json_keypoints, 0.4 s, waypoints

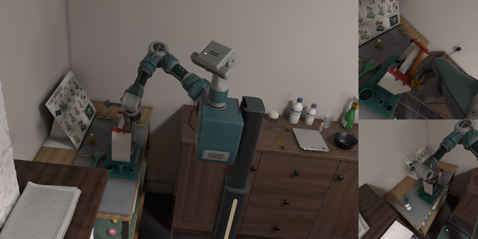R 419 -173 258, -1 0 -100, 8 -100 0, 20, tips 15 30 125, 24 66 125, 6 64 126, -10 43 55, -22 42 51. Base. Camera 209 1233 1194, -1 -85 -52, -99 -5 10
{"arm": {"points": [419.6, -172.3, 378.4, 417.3, -152.9, 258.3, 420.6, -192.8, 258.5], "thumb": [15.0, 29.9, 124.5], "index": [23.7, 65.5, 125.5], "middle": [6.4, 64.4, 125.6], "ring": [-10.2, 42.8, 55.4], "little": [-22.1, 42.1, 50.5]}, "base": [0.0, 0.0, 0.000]}

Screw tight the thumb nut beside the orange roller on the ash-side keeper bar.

{"arm": {"points": [420.0, -173.0, 378.0, 407.3, -153.8, 257.9, 431.6, -193.6, 258.0], "thumb": [14.9, 26.1, 123.5], "index": [23.7, 68.4, 125.3], "middle": [6.3, 68.2, 124.7], "ring": [-10.3, 43.0, 55.2], "little": [-21.7, 42.1, 50.4]}, "base": [-0.2, -0.5, 0.001]}
